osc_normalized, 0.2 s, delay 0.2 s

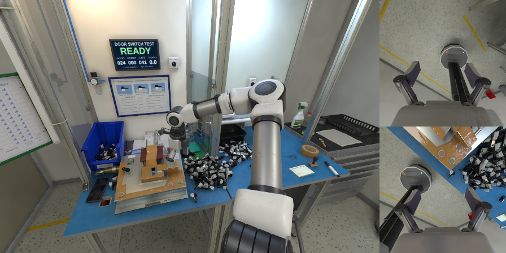R 435 -516 282, 0 0 -100, 0 -100 0, 96. L 562 246 329, 0 0 -100, 0 -100 0, 96. Camera 102 -81 758, 47 -74 -48, -84 -53 0

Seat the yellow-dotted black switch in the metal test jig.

[0.257, 0.055, -0.048, 0.002, -0.072, 0.036, -1.00, 0.004, 0.002, -0.002, 0.000, 0.000, 0.000, -1.00]
